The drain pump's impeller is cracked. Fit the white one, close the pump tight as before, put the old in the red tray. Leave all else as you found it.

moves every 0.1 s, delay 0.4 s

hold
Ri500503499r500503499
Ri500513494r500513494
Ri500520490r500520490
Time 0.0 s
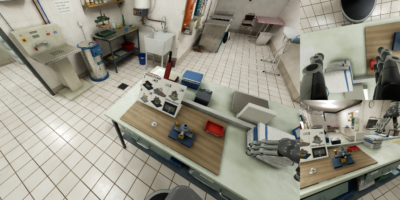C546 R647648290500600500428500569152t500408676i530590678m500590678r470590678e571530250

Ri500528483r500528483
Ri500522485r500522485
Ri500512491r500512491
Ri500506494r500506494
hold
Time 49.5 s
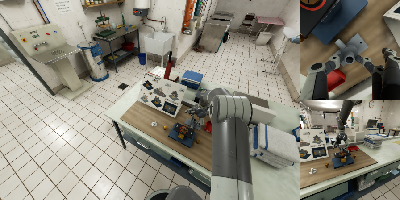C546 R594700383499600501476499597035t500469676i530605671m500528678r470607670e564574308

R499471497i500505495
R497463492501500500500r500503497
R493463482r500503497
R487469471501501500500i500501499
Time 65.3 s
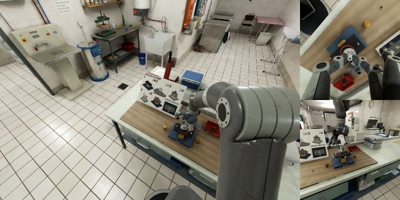C546 R564678359498600506477493597009t500482675i530595677m500514678r470595677e548543282

hold
Ri500503499r500503499
R501500500
R502502500
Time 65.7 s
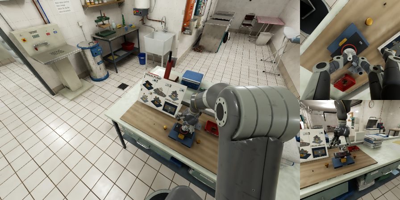C546 R565680358499600506477494597010t500481675i530600674m500515678r470599674e548544283

R502504501
R501505501i500501499
R500505500
R499505499
R500504500
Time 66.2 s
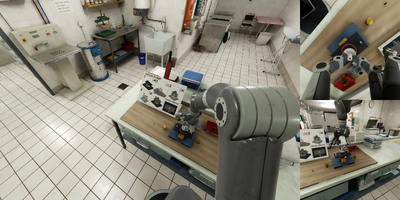C546 R565680358499600506477494597010t500481675i530603673m500515678r470602673e548544284

R500502500
hold
hold
hold
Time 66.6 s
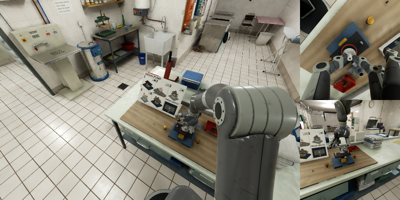C546 R565683358499600506477494597010t500481675i530603672m500515678r470602673e548545285

R501504500
R501507500
R500508500
R500507500
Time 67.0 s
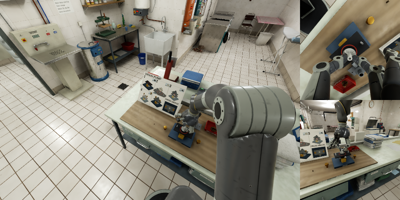C546 R565683358499600506477494597010t500481675i530604672m500515678r470602673e548545285

R500506500
R500505500
hold
Rt500504499i500499501
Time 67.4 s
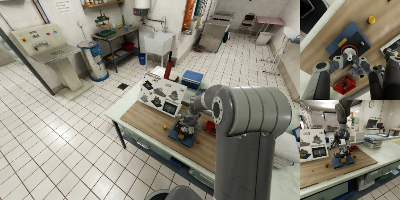C546 R565686358499600506477494597010t500481675i530604672m500515678r470602673e548547287

Rt500505498i500496502m500492497r500498501
Rt500506498m500490496r500497502
Rt500505498i500498501m500492497r500497501
Rt500502499i500502499m500498499r500501500
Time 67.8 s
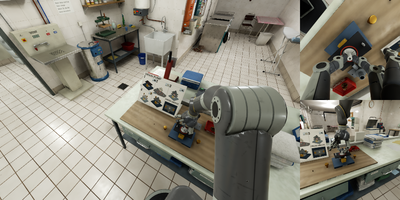C546 R565687358499600506477494597010t500481675i530603672m500514678r470602673e548547288

Rt500499500i500503499m500501500r500502499
Rt500497500m500502500
Rt500496500m500503500
Rt500495500m500504500
Rt500488500i500510493m500514500r500511493
Rt500491500i500513491m500512500r500515490
Ri500514490r500515490
Ri500513490r500513490
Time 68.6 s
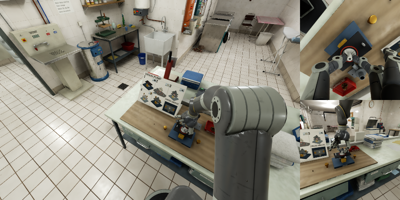C546 R565688358499600506477494597015t500478675i530603673m500517678r470602673e548548288

R500498499r500509493
R500491499i500506495r500506495
R501483500i500503497r500503497
R507481502r500501499
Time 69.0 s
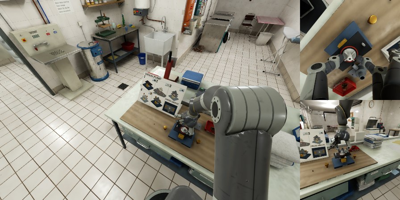C546 R565688358499600506477494597036t500469675i530616664m500529678r470616664e548548288

R515484504499500500500r500502498
R528490509r500504496
R539495514499500500500
R541498521499500500500
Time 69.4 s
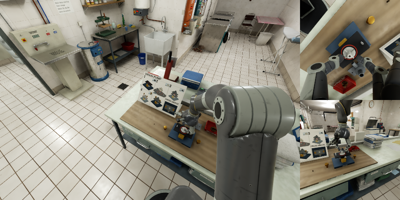C546 R566683358499600506477494597037t500469675i530624658m500529678r470622659e548546286

R538501528499500500500r500504496
R531505534499500499500
R524511536499500499500
R517518532e507532527
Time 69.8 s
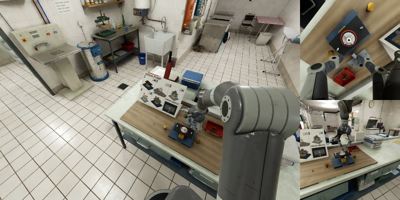C546 R579679363499600505477495597037t500469675i530624657m500529678r470622660e553547286

R511523524500500500500
R505522514
R502518506500500499500
R500510502
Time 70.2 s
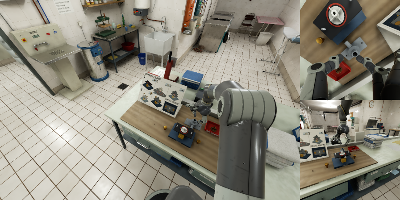C546 R592682378499600502477498597037t500469675i530624657m500529678r470622660e560558297

hold
hold
hold
R500510500
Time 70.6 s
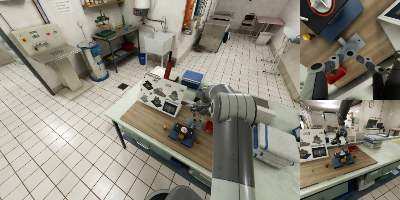C546 R594691383500600501477499597037t500469675i530624657m500529678r470622660e562569305

R500519500
R501520500
R501515500
R500508499
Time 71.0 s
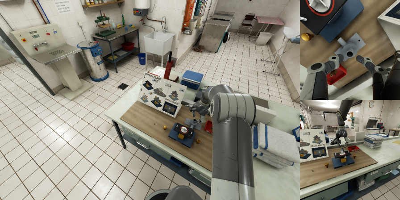C546 R594691383500600502477498597037t500469675i530624657m500529678r470622660e562569305

hold
hold
hold
R500500500t500504500m500495500r500503497
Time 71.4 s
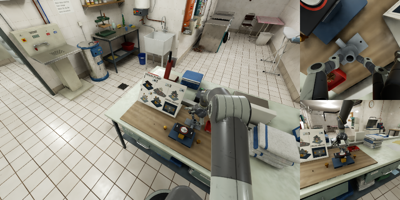C546 R594699383500600501477499597037t500469675i530624657m500529678r470622660e563573307

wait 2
Rt500504500m500495500
Rt500504500m500495500
hold
Rt500501500m500497499
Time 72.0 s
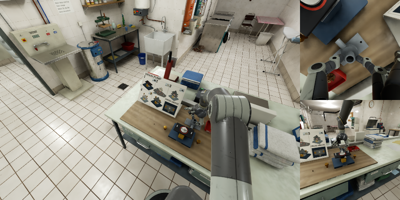C546 R594700383500600502477498597032t500471675i530624657m500526678r470621660e563573307

Rt500504499i500497503m500492497r500502498
Rt500507497i500494505m500487495r500498502
Rt500508497i500493506m500486495r500494505
R500495500t500509497i500492506m500486495r500492506
R500486500i500492506r500492506
R499474499i500492506r500494504
R499460497i500492505r500495503
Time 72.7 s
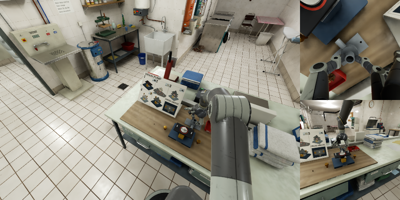C546 R594700383500600502477498597025t500474675i530622659m500522678r470619662e563573307

R497453493i500492505r500496503
R495453487i500492505r500495503
R492460480i500492505
R488467474i500492504r500499501
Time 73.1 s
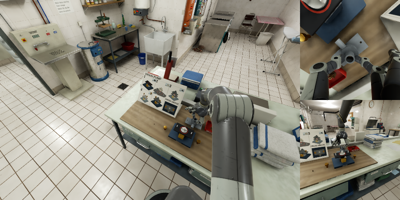C546 R594692383500600502477498597024t500475675i530611667m500522677r470610669e562567304

R482477469i500493503r500498501
R474486467e483474474
R466494469i500496502r500499500e480479477
R458499474i500498501r500499500
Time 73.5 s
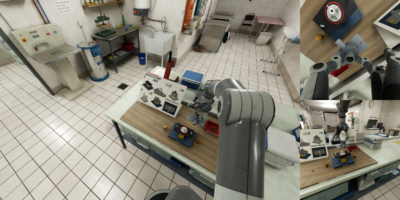C546 R591673376500600503477498597024t500475675i530602673m500522677r470604672e559553293

R459503480r500498501
R466505487r500496502
R478507493
R490508498
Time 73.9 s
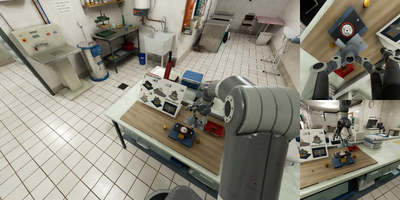C546 R580667364500600503477497597024t500475675i530596675m500522677r470603673e553545284

R498507500r500497501
hold
R500500499
Rr500497501
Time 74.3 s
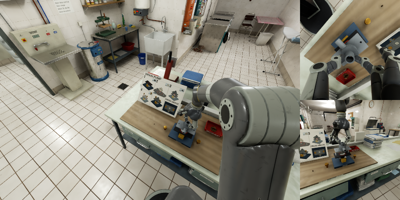C546 R566669358500600502477498597024t500475675i530595676m500522677r470600674e547541280

hold
R499501500500501500500
R498502500
R498504500
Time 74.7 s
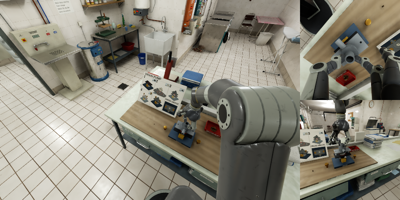C546 R565671358500600502477498597024t500475675i530595676m500522677r470597675e547542280

R499506500
R500507500
R500506500
R500503500
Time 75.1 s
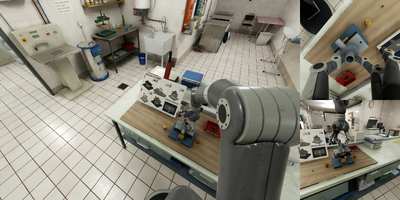C546 R565672358500600502477498597024t500475675i530595676m500522677r470595676e547542281

hold
hold
R500504500
R500507500
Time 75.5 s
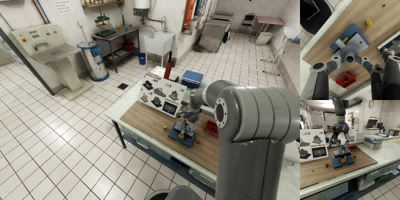C546 R564675358500600502477498597024t500475675i530595676m500522677r470595676e547543282

R500509500
R500508499
R500506499
R501504500
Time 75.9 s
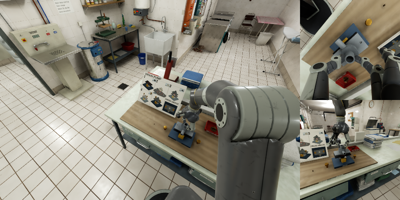C546 R564676358500600502477498597024t500475675i530595676m500522677r470595676e547544283

hold
hold
Rt500507498m500490497
Rt500502499m500496499
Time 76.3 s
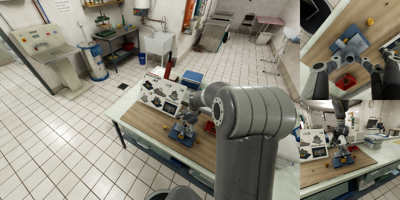C546 R564679358500600502477498597024t500475675i530595676m500522677r470595676e547545284

Rt500499500m500501500
Rt500498500m500502500
Rt500497500m500503500
R500501500t500496500m500503500
Rt500497500
Ri500512494m500503500r500512494
R500498500i500520489r500520489
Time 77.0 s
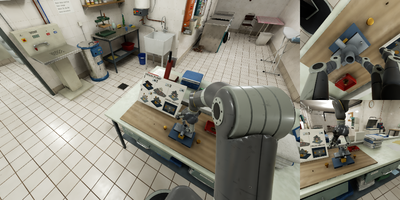C546 R565680358500600502477498597028t500473675i530595676m500524678r470595676e547545285

R500489500i500520488m500502500r500520488
R502481499500502500500i500516489r500517488
R509480494500507500500t500499501i500512491r500512491
R517485488500512500500i500508493r500508493
R529490482500515500500r500504496
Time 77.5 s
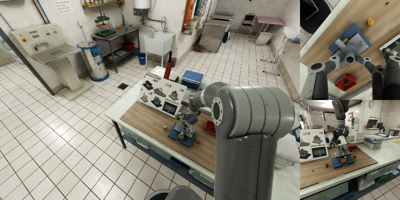C546 R564679358500600502477498597035t500470675i530609669m500528678r470609669e547544284

R538496476500517500500i500501499r500501499
R539503476500517500500
R534511479500517500500i500503497r500503497e506500500
R527522483500517500500i500505496r500504496
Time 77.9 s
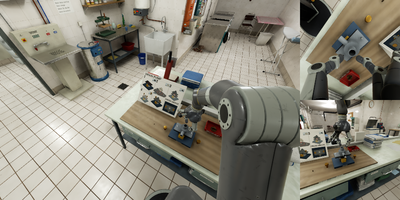C546 R568672356500600502487498599036t500469676i530623658m500528678r470624658e548541279

R520531487500517500500r500504496
R515539491500517500500
R510542495501517499500
R505536497501517499500i500502498
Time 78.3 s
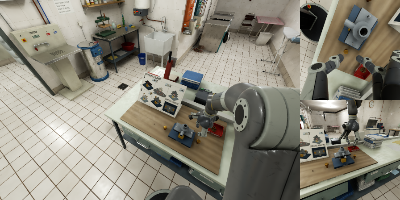C546 R586674345501600503517497599036t500469676i530621661m500528678r470621660e552540278

R501525498501516500500
R500512499501509500500
hold
R500500500
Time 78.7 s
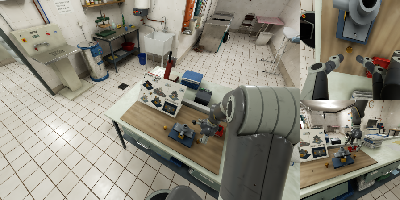C546 R591689341501600502539497592036t500469676i530624658m500528678r470621660e554546285

R500500500500500500500i500503497
R500502500
R499510500
R499519500
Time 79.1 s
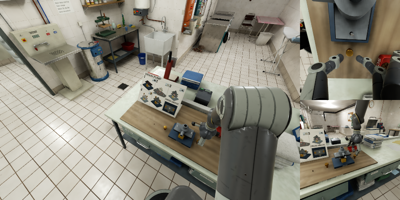C546 R592696341502600503552497585036t500469676i530623659m500528678r470621660e555549289

R499520501
R500515500
R500508499
hold
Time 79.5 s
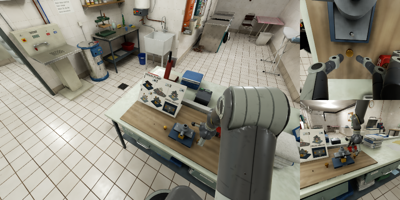C546 R592698341502600503553497585036t500469676i530623659m500528678r470621660e555551291

hold
hold
Rt500506500i500502498m500496501r500503497
hold
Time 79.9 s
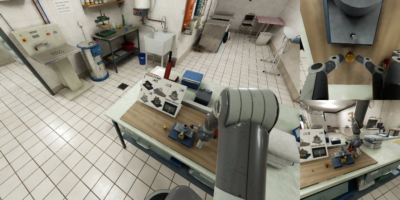C546 R591705341502600503552497585036t500469676i530622659m500528678r470621660e557554294

Rm500495500
Rt500506500m500494500
Rt500506500m500494500
Rt500506500m500494500
Rt500503499m500495498
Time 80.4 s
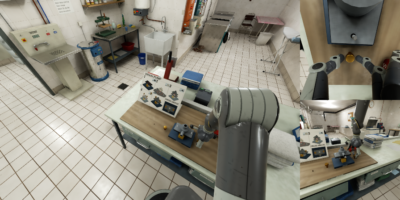C546 R591705341502600503552497585029t500473676i530622660m500525679r470621661e557554294

Rt500505497i500500499m500489495r500501499
Rt500509496i500496503m500484493r500497503
Ri500493506r500493505
R500495500t500511497i500494505m500485495r500493506
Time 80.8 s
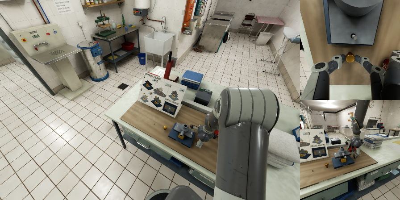C546 R591705341502600503552497585023t500476677i530621660m500523679r470620661e557554294

R500488500i500495503r500493505
R500478500500498500500i500496503r500492505
R500467500500495500500i500498502r500492505e490483483
R498458501500492500500e489479477
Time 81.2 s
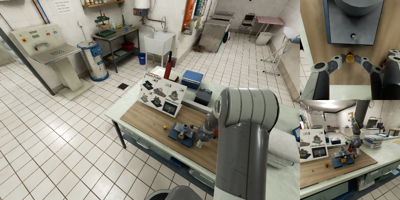C546 R591705341501600503552497585021t500476676i530614666m500521678r470615665e557554294

R495454503500490500500r500493504
R492456505500489500500i500498501
R488462508499488500500i500496502
R483473512499488500500r500497501
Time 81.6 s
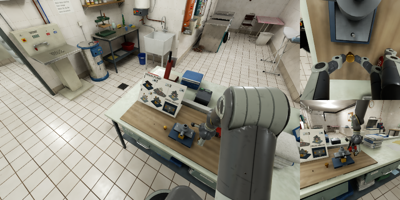C546 R591696341501600503549497587021t500477676i530608671m500521678r470607670e554549289

R477487516499489500500i500496502
R476499516499489500500i500495502r500497501
R479506513500489500500i500495502r500496501
R487508508500491500500i500495502
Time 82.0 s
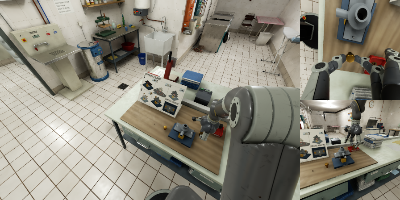C546 R588677343501600504534496594021t500477676i530606671m500522678r470601674e551540278

R494507503i500495502r500498501
R499505501
hold
hold
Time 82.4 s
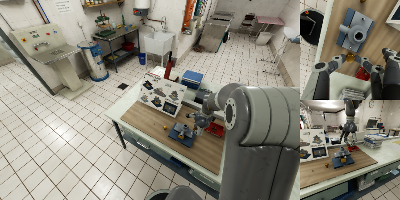C546 R578675350501600503518497598021t500477676i530600674m500522678r470597675e549541279

R500500499
hold
hold
R500502499
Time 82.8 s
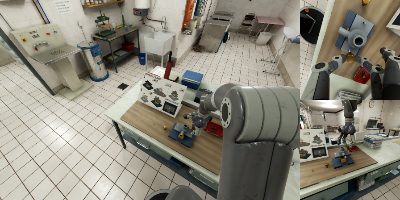C546 R577677351500600503514497599021t500477676i530595676m500522678r470595676e549542280

R500504499
R500505499
R500504500
R499504500
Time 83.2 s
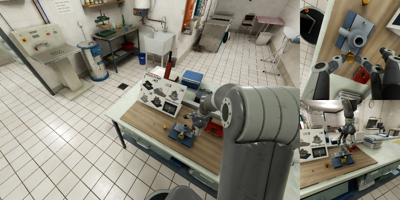C546 R577677351500600503514497599021t500477676i530595676m500522678r470595676e549542280

R499503500
R500502500
hold
hold
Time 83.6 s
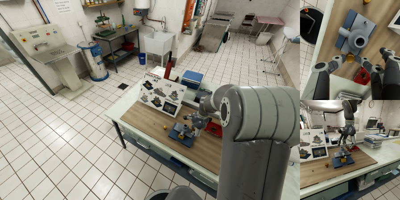C546 R576680350500600503514497599021t500477676i530595676m500522678r470595676e549543282

hold
R500502500
R500504500
R500505500
R500505499500504500500
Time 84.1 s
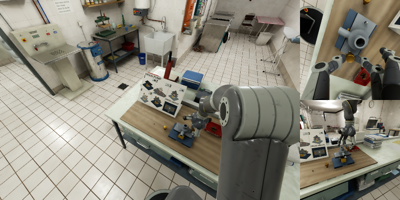C546 R576680350500600503514497599021t500477676i530595676m500522678r470595676e549543282

R500503500501523501500
R500503500500539501500
R500502500500529501500
R500502500500511500500
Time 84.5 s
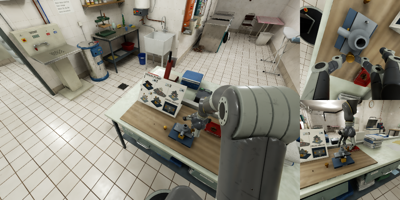C546 R577682350500600503515497599021t500477676i530595676m500521678r470595676e549544283

hold
hold
Rt500507497m500489496
R500503500t500502499m500496499
